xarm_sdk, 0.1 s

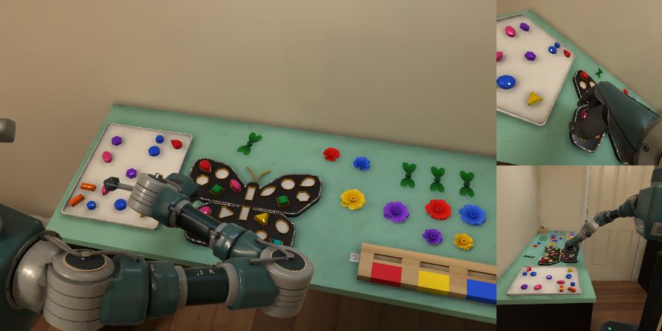R 449 -59 837, 3 0 -100, 99 12 4, 22, tips 15 21 124, 15 72 126, 7 43 74, -10 40 66, -21 39 59. Base. Camera -218 -618 1967, 57 31 -76, 44 -90 -4
arm.set_servo_cartesian([449.4, -59.3, 836.5, 178.0, 0.0, 96.8])
arm.set_gripper_position(195)
arm.move_thumb(14.8, 20.8, 124.3)
arm.move_index(14.9, 72.3, 125.9)
arm.move_middle(6.5, 43.2, 73.8)
arm.move_ring(-9.8, 40.2, 66.0)
arm.move_little(-21.3, 39.5, 59.2)
base.move(0.0, 0.0, 0.0)

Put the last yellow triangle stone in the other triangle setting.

arm.set_servo_cartesian([439.5, -11.3, 834.7, 177.9, 0.2, 94.8])
arm.move_thumb(14.6, 20.8, 124.3)
arm.move_index(14.8, 71.9, 125.9)
arm.move_middle(6.5, 43.2, 73.9)
arm.move_ring(-9.8, 40.3, 65.9)
arm.move_little(-21.5, 40.0, 58.8)
base.move(0.0, -0.1, 0.0)
